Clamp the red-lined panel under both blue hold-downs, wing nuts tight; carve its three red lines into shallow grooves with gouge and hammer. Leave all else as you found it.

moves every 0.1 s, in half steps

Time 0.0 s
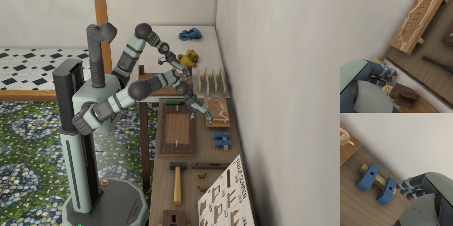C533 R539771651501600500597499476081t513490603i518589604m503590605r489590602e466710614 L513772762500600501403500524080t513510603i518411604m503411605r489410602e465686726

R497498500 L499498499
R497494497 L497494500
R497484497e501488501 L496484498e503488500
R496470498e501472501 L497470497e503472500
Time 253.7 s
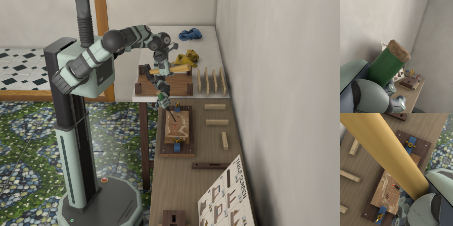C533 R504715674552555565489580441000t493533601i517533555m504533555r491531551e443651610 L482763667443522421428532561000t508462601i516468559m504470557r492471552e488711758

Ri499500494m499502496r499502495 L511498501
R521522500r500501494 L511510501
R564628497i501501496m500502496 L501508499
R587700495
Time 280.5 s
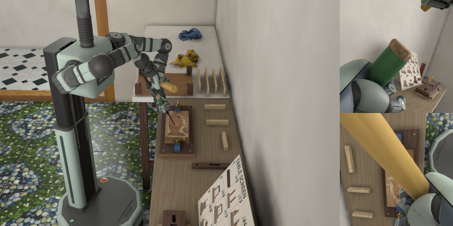C533 R501719648579530554479595479000t493533602i517533554m506533555r492531551e435661576 L485764656460521411416530545000t508462601i516468559m504470556r492471551e490717752

R587690519
R557644513
R461422492
R413312481i501504500m498501499r499504501e414392467 L494496500
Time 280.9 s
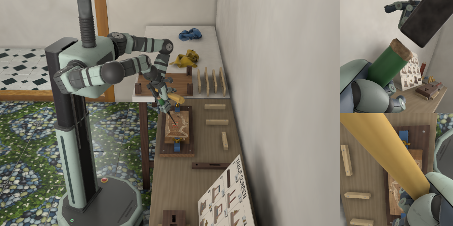C533 R506726649579529554479595479000t493532602i517532554m505534555r492530550e443669579 L486764656460521411416530545000t508462601i516468559m505470556r492471551e491717752

R435378491i501505502m497501498r499504500 L490490501
R482466495 L497492500
Ri501504500m498502496r500502497 L509504498
R542570505i501502498m500502495r500501494 L507510499
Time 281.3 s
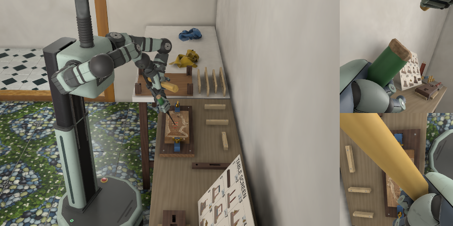C533 R502719648579530554479595479000t493533601i518535558m503534555r491532552e436661577 L485764656460521411416530545000t508462601i516468559m504470556r492471551e491717752

R588692518i500501496m502501495r501501494
R556644512
R459424491i499501495m502501499r500500497 L500502500
R413312481i499500494r499502498e417392467 L499498501
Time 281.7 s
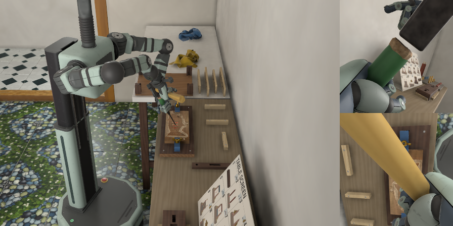C533 R506726649579530554479595479000t493532602i517534556m505533555r492531552e443669579 L486764655460521411416530545000t508462601i517468559m505470556r492471551e491717752

R440380492i499500494m501502499r499502496 L496494504
R485468498m501503497r500501494 L501492501
Ri501500494 L510504499
R539570505m500502496r501501494 L507510499
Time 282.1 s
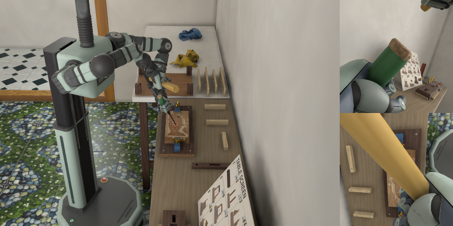C533 R503719649578530554479595479000t493533601i517533555m505534555r492531550e436662577 L486764656460521411416530545000t508462601i516468559m504470556r492471551e491717752

R587690516
R557642510
R461424492
R415314482i500504501m499501499r499504501e418394468 L499498501
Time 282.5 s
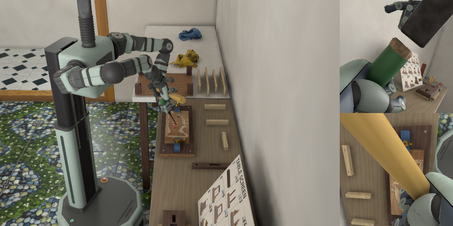C533 R507726649579530554479595479000t493532602i517532553m505533555r492530550e443670579 L487764655460521411416530545000t508462601i517468559m505470556r492471551e491717752

R442380492i500505502r499504501 L498492504
R489468499i500505502m498502498 L505492503
R511496501i500505501m499502497r499503498 L508504500
R539568505i500503498m499502495r500501495 L504510499
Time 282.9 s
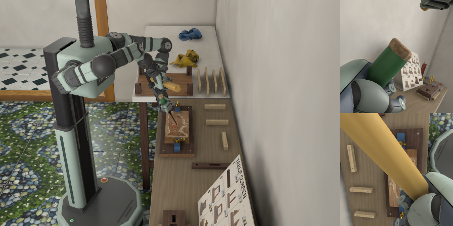C533 R505719649578530554479595479000t493533601i517536558m504534555r491533553e437662578 L488764656460521411416530545000t508462601i516468559m504470556r492471551e491716752

R585690518503500503500i500501496m501501495r500501494 L497504500
R556642512i501499494m502500498r501499495
R459422491i502500494m502500498r501500495
R410312481i502500494m502501498r502501494 L492494500
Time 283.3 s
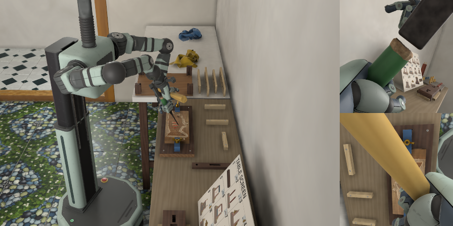C533 R509726649579529554479595480000t493532602i518534555m505533555r492531552e444670580 L489764656460522411416530545000t508462601i516468559m504470556r492470551e491716752

R427380490i502500494m501502496r501501494e446436481 L482484500
R469486498500500503500i500500494r501501494e493498495 L477482502
R500550506i499501494m499502496r500502495e522530504 L477498502
R508564509 L480510502
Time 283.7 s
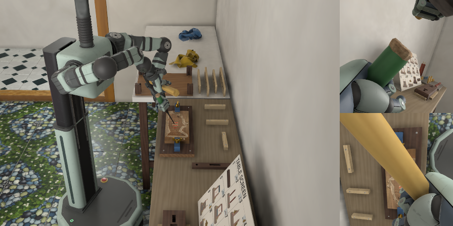C533 R502725650578530554478595478000t493532602i518532554m505533554r493530550e439664578 L483763657460521411416530545000t508462601i516468559m504470556r492471551e490716753

R505546506 L487512501
R499518501 L489508499
hold
R493498498
